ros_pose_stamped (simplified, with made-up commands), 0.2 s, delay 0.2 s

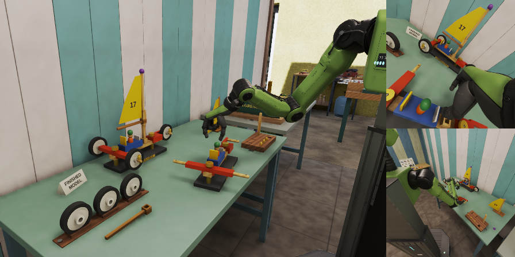R 488 -370 153, 0 1 -100, 63 -78 -1, 29, tips 15 16 124, 15 77 125, 6 43 74, -10 40 66. Base. Camera 926 497 493, -35 -88 -31, -93 36 3
pose: {position: {x: 0.4882, y: -0.3695, z: 0.1525}, orientation: {x: -0.942, y: -0.335, z: -0.002, w: 0.006}}
gripper: {position: 0.0291}
thumb: {thumb_x: 0.0152, thumb_y: 0.0159, thumb_z: 0.1240}
index: {index_x: 0.0155, index_y: 0.0770, index_z: 0.1252}
middle: {middle_x: 0.0064, middle_y: 0.0431, middle_z: 0.0742}
ring: {ring_x: -0.0099, ring_y: 0.0401, ring_z: 0.0660}
base: {forward: 0.0000, left: 0.0000, turn_left: 0.000}

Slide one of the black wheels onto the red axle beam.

pose: {position: {x: 0.5145, y: -0.4322, z: 0.1383}, orientation: {x: -0.976, y: -0.213, z: -0.041, w: 0.008}}
gripper: {position: 0.0299}
thumb: {thumb_x: 0.0153, thumb_y: 0.0166, thumb_z: 0.1241}
index: {index_x: 0.0155, index_y: 0.0767, index_z: 0.1252}
middle: {middle_x: 0.0064, middle_y: 0.0431, middle_z: 0.0743}
ring: {ring_x: -0.0099, ring_y: 0.0399, ring_z: 0.0657}
